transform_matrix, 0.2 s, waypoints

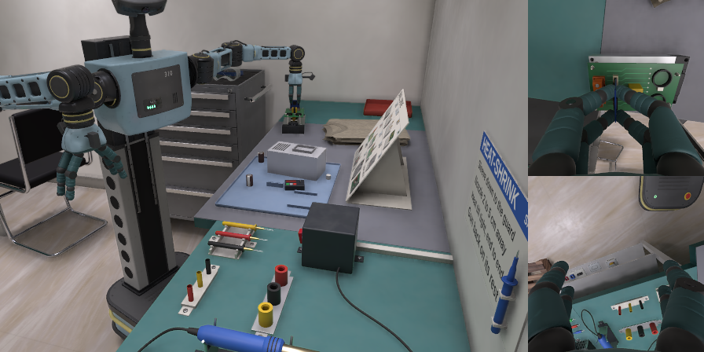R 379 -424 219, 0 0 -100, 0 100 0, 112, tips 19 -66 131, 19 66 131, -19 66 131, -19 -66 131. L 154 758 121, -1 0 -100, 50 -87 0, 0, tips 18 5 130, 19 -6 131, -19 -6 130, -19 5 130. Base. Camera 1188 -839 602, -55 72 -42, 80 60 -2
right matrix: -1.000 0.000 -0.002 0.379 0.000 1.000 0.001 -0.424 0.002 0.001 -1.000 0.219; gripper: 0.112; thumb: 0.019 -0.066 0.131; index: 0.019 0.066 0.131; middle: -0.019 0.066 0.131; ring: -0.019 -0.066 0.131
left matrix: 0.867 0.499 -0.008 0.154 0.499 -0.867 -0.004 0.758 -0.008 -0.001 -1.000 0.121; gripper: 0.000; thumb: 0.018 0.005 0.130; index: 0.019 -0.006 0.131; middle: -0.019 -0.006 0.130; ring: -0.019 0.005 0.130
base: 0.000 0.000 0.000

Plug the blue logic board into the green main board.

right matrix: -1.000 0.000 -0.001 0.379 0.000 1.000 0.001 -0.424 0.001 0.001 -1.000 0.219
left matrix: 0.867 0.498 0.001 0.154 0.498 -0.867 0.000 0.759 0.001 0.000 -1.000 0.110; thumb: 0.018 -0.022 0.112; index: 0.019 0.035 0.095; middle: -0.019 0.033 0.097; ring: -0.019 -0.033 0.097
base: 0.001 0.000 0.000
